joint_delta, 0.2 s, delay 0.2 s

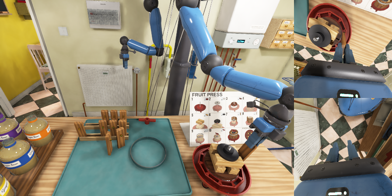R joints 14 -22 133 0 -111 -14, 284 -267 184, 0 0 -100, 0 100 0, 30. L joints 92 39 58 5 -102 -15, 76 771 194, 9 -9 -99, -97 22 -10, 11. Torso joints 813. Base. Camera 625 925 617, -37 -76 -53, -91 41 5

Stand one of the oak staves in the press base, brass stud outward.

L499507476497511505489 B500500500
